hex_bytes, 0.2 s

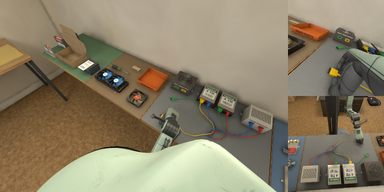R 138 745 364, -21 95 21, 62 -4 78, 19, tips 23 29 128, 23 83 130, 8 53 89, -13 48 80. Base. Head -42 54. Camera 743, 0 80 59, 100 0 0

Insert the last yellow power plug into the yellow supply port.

800800800800800800E2F7FE8267FF8007D4800800800800800800800800800800800800
